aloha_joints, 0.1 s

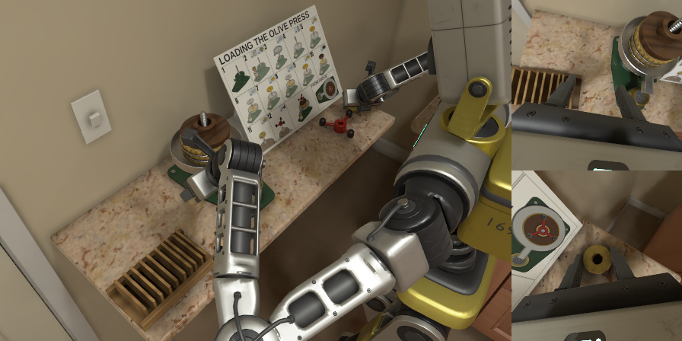R joints 57 78 -85 127 -152 86 112, 383 -412 17, 40 -52 -76, -79 -61 0, 46. L joints 59 66 -46 128 -117 82 43, 460 241 185, 60 -13 -79, -21 -98 0, 70. Torso joints 466. Base. Camera 35 668 827, 39 -58 -71, -83 -55 -1
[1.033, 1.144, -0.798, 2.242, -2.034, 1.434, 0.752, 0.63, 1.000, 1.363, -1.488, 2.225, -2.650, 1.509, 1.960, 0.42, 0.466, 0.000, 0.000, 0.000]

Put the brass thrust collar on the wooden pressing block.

[1.032, 1.147, -0.797, 2.243, -2.033, 1.432, 0.752, 0.63, 1.027, 1.379, -1.461, 2.252, -2.611, 1.538, 1.932, 0.33, 0.466, 0.000, 0.000, 0.000]
